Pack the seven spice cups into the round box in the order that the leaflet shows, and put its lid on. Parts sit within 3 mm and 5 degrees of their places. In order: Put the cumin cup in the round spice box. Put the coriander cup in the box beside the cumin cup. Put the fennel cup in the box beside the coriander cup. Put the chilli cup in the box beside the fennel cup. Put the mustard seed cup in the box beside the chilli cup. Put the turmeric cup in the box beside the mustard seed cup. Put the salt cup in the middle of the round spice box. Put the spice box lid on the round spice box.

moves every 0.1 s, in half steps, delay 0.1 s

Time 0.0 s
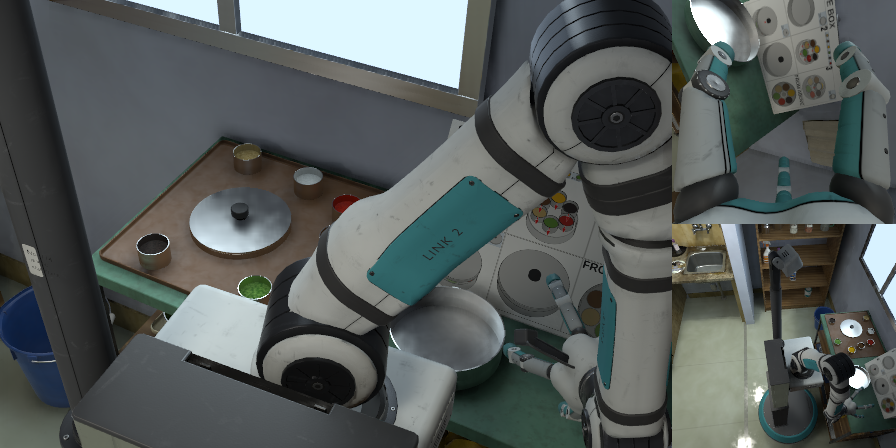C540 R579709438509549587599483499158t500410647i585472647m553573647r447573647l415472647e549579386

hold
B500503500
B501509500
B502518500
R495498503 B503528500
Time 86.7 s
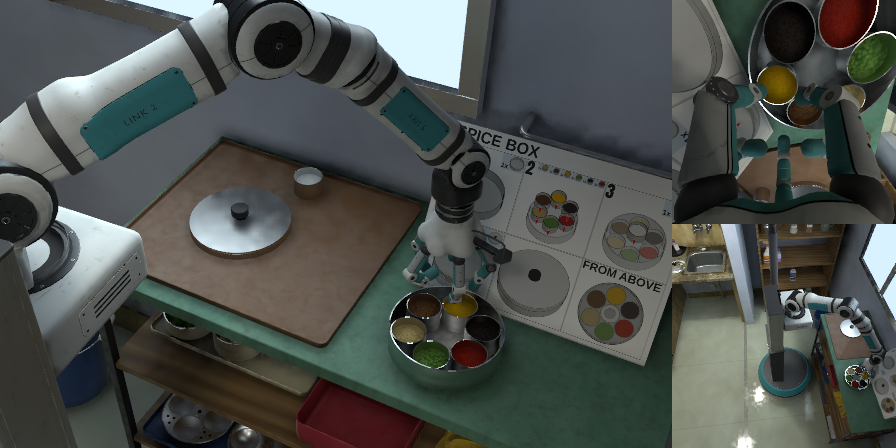C540 R543751513501600500401500510056t500456647i533489647m516522608r478530646l474492608e477619479

R420488564498482501500
R420494564498482501500
R423496565501482502500i501500500
R423498565501482502500
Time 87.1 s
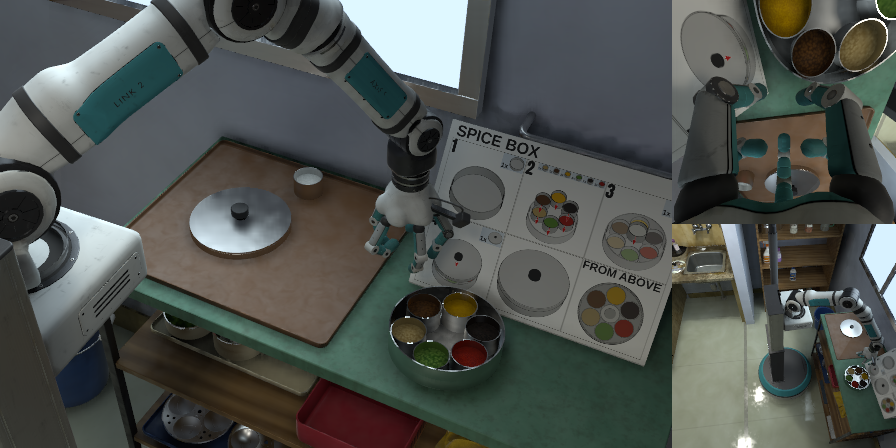C540 R526749527500600500400500496055t500456647i534489647m516522608r480528647l474492608e469612487

R422498568500482500500
R423498569500482500500
R425498568501482502500
R426498570501482502500
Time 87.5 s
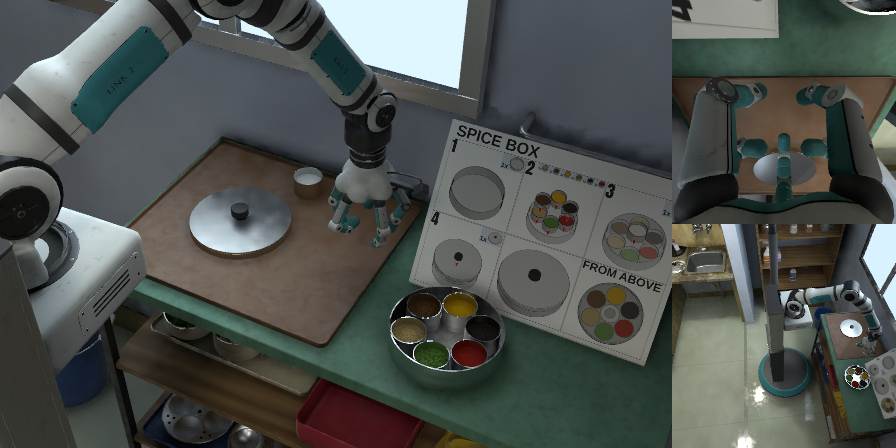C540 R509748542500600499402500483055t500456647i535489647m516522608r480528647l474492608e461609495

R427498571500482500500
R430498572502482499500
R432498575503482501500
R436498578501482502500
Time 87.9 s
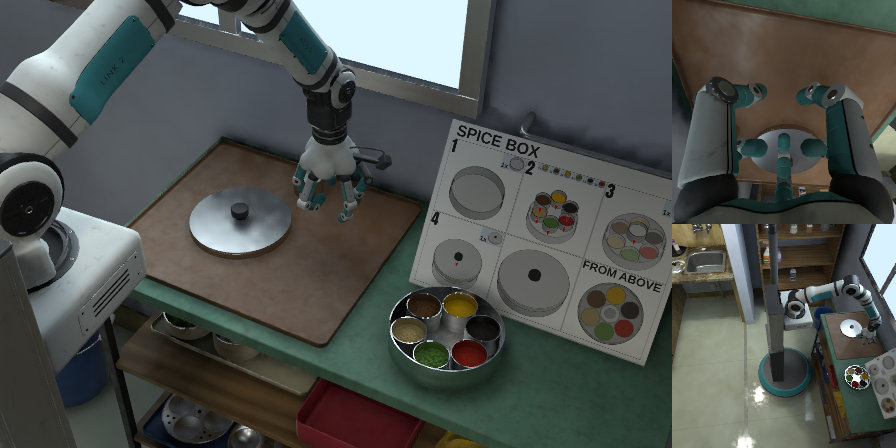C540 R494748558501600500405501469055t500456647i535489647m516522608r480528647l474492608e452609504

R439498578501482502500
R444498582500482500500
R452502587500484500500
R460506588501484502500
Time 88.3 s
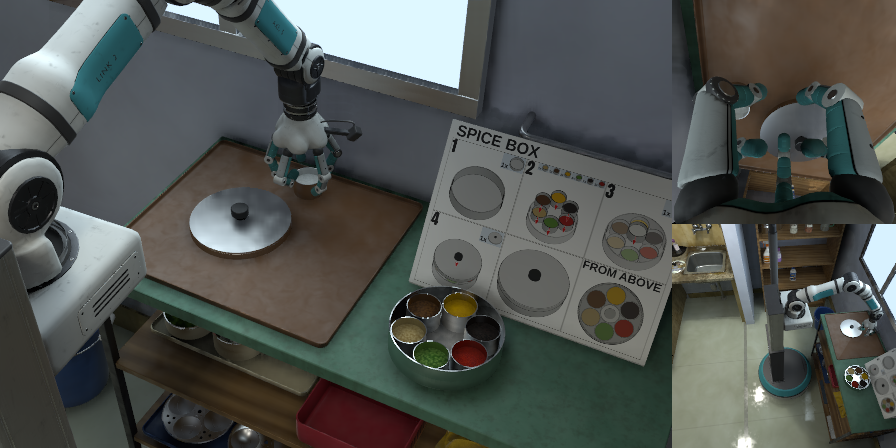C540 R481748576500600499410500456055t500456647i535489647m516522608r480528647l474492608e445614512

R478512584501484502500
R493516574503486501500
R502522551503490501500
R508522526502494499500
